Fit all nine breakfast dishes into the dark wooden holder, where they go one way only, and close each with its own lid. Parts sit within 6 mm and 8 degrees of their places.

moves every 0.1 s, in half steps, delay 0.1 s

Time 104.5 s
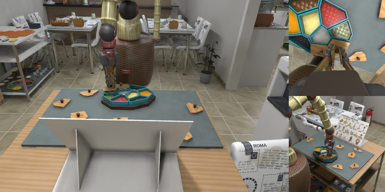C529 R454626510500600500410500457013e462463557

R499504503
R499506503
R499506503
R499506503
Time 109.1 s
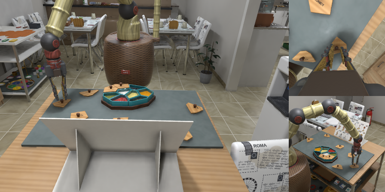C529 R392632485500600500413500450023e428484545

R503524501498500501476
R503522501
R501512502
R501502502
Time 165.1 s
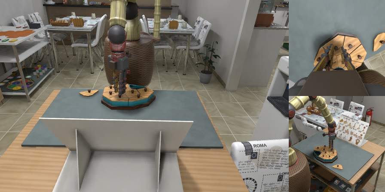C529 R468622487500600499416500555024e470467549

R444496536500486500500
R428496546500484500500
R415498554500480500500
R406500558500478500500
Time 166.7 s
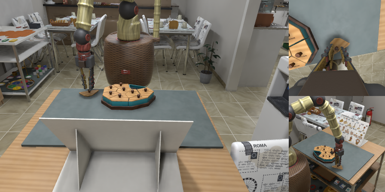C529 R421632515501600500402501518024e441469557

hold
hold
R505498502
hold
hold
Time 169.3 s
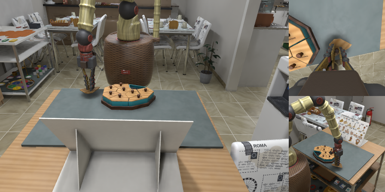C529 R423632516500600499402500520013e443468558

R572440505502520499500
R586456505502524499500
R595474505502526499500
R599488506499528498500
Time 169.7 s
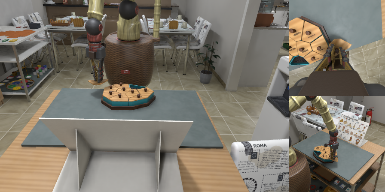C529 R438619517499600500406499534013e454459565

R599496506499530498500
R600498507499530498500
R600498507499528498500
R600498507498528496500
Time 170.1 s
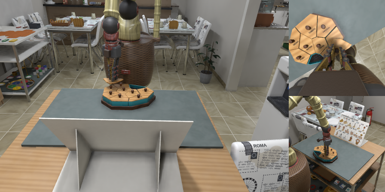C529 R456618517499600500414499550013e466456566

R596498505500528496500
R590498505501526497500
R577498505501524497500
R562500505498520496500
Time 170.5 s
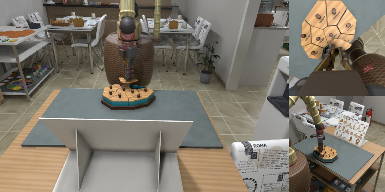C529 R479618519499600500427499568013e476456567

R544504504498514496500
R528512503499508498500
R513522501
R504528500
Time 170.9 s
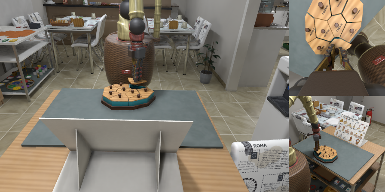C529 R489619519500600499434501575013e482457566

R499526503
R499518503
R499506503
R499500503500502500500
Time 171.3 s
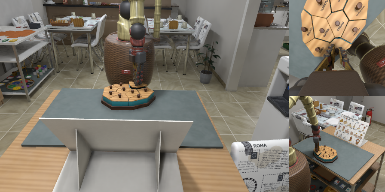C529 R490625519500600499435501576013e483461562

hold
hold
hold
hold
R497496503
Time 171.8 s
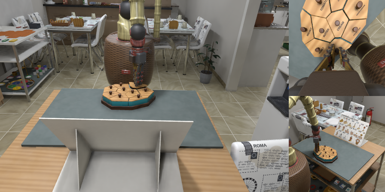C529 R491625519500600499436501576013e483461562

R495496502
hold
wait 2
R499500503
R497502503
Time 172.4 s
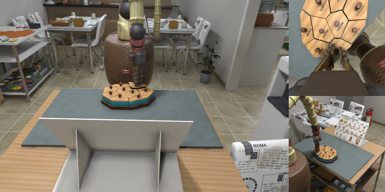C529 R490625519500600499436501576013e482461562

R497504503
R498504501
R498506501
R499506503
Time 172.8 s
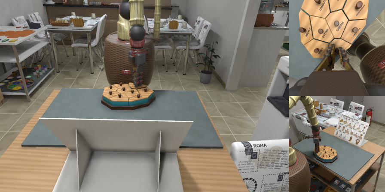C529 R490627519500600499436500576013e483462561

R499506503
R499502503
hold
hold
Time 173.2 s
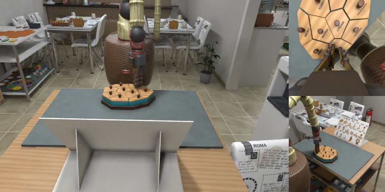C529 R490628519500600499436501576013e483463560

R497498503500500500511
hold
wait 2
R498500501
hold
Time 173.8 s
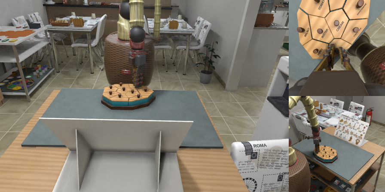C529 R490628519500600499436501576018e483463560

hold
hold
R498496501
R498488501
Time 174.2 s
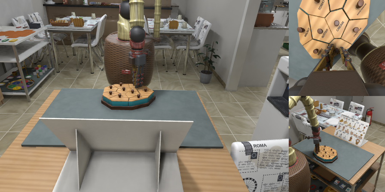C529 R490628519500600500436500577023e483463560

R499470503
R499450503
R499432503500500500536
R498420501
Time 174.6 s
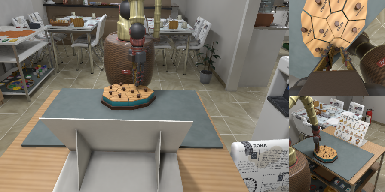C529 R490623519500600499436501577024e482459564

R498416501
R498416501
R498424501
R497434499
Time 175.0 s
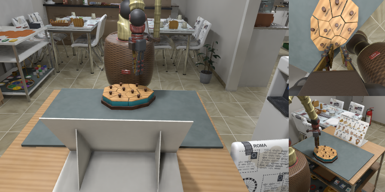C529 R490606519500600499436501576026e480449576

R498452501
R498472501
hold
hold
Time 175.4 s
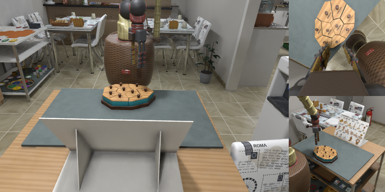C529 R490596519500600499436501576057e479445584

hold
hold
Re503498483
hold
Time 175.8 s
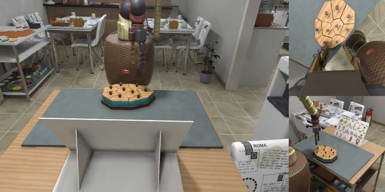C529 R490596519500600500436500576060e479445583

hold
hold
hold
hold
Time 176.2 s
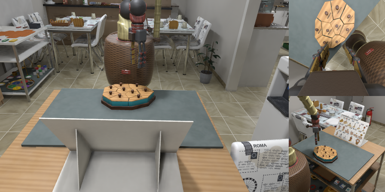C529 R490596519500600500436500576060e479445583

hold
hold
hold
hold
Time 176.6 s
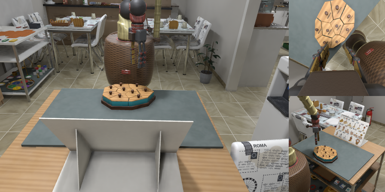C529 R490596519500600500436500576060e479445583

hold
hold
hold
hold
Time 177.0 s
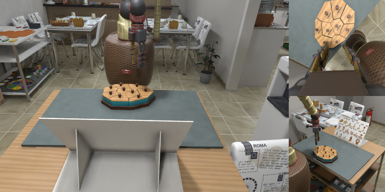C529 R490596519500600500436500576060e479445583

done
